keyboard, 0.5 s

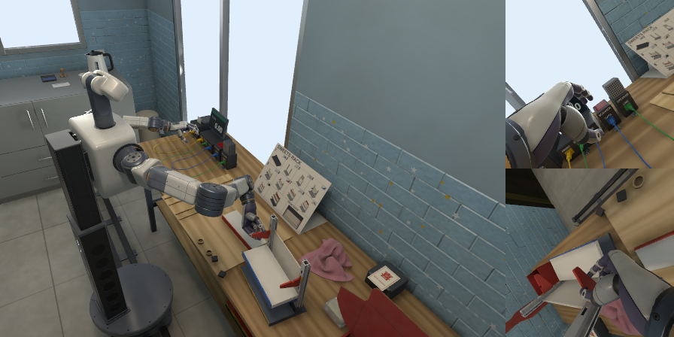R 91 973 945, 65 13 -75, -38 91 -17, 14, tips 16 26 124, 15 65 125, 7 46 63, -10 43 56, -22 42 51. L -302 984 1716, 60 79 11, -76 61 -24, 64, tips 15 -7 124, 24 -86 126, 6 -87 125, -10 -40 66, -22 -39 60. Base. Camera 1176, 3 57 82, 100 -6 0

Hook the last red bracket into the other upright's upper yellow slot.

R> a1 f11 j1 x14
